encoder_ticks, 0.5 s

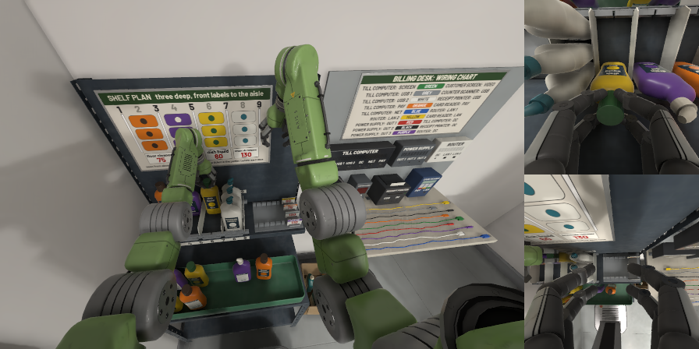R joints -8 42 80 16 117 152 -144, 647 -115 1386, 40 6 -91, 0 -100 -6, 45, tips 18 -30 147, 18 30 146, -18 30 147, -18 -30 147. L joints -1 56 20 33 139 124 46, 732 181 1127, 14 -4 -99, 3 100 -4, 8, tips 19 10 146, 18 -14 146, -18 -13 145, -18 11 146. Torso joints 834. Base. Camera 121 -9 1689, 75 -8 -65, -11 -99 0
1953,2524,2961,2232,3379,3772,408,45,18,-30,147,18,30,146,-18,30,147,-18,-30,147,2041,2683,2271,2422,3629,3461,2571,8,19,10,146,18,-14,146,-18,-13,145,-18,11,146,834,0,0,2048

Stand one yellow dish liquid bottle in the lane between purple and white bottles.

1953,2525,2960,2232,3379,3771,408,45,18,-30,147,18,30,146,-18,30,147,-18,-30,147,2042,2686,2268,2419,3630,3461,2571,22,19,19,146,18,-22,147,-18,-21,146,-18,20,146,834,0,0,2048
